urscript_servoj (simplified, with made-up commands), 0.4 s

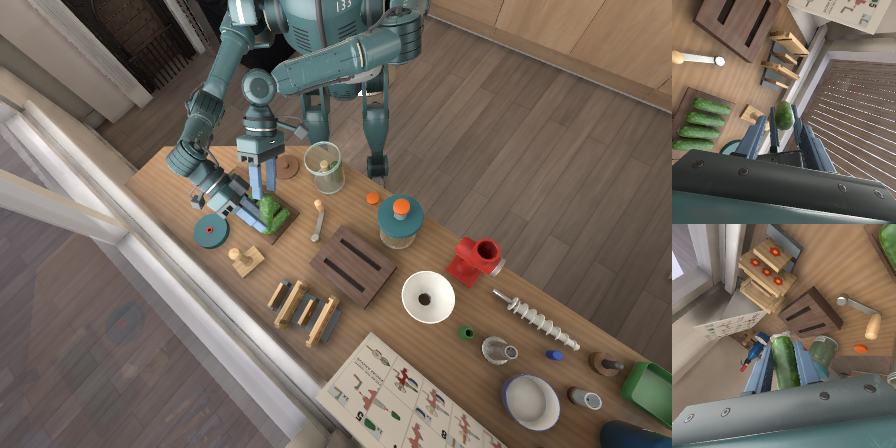R joints 74 22 -38 64 -105 77 95, 673 -110 241, 43 62 -66, -76 -14 -63, 29. L joints 113 -2 -96 64 -105 71 148, 616 -92 300, 68 -11 -72, 70 -19 69, 48. Torso joints 407. Base. Camera 906 170 885, -33 -15 -93, -7 99 -14
right: servoj([1.2864, 0.3787, -0.6591, 1.1136, -1.8311, 1.3493, 1.6652])
right: rq_move(188)
left: servoj([1.9671, -0.0414, -1.6676, 1.1143, -1.8242, 1.2425, 2.5747])
left: rq_move(145)
set_torso([0.407])
set_base([0.000, 0.000, 0.0000])

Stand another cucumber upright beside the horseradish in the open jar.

right: servoj([1.2861, 0.3791, -0.6587, 1.1145, -1.8306, 1.3495, 1.6657])
right: rq_move(197)
left: servoj([1.9273, -0.0686, -1.6838, 1.0514, -1.8409, 1.2029, 2.5483])
left: rq_move(158)
set_base([0.000, 0.000, -0.0002])
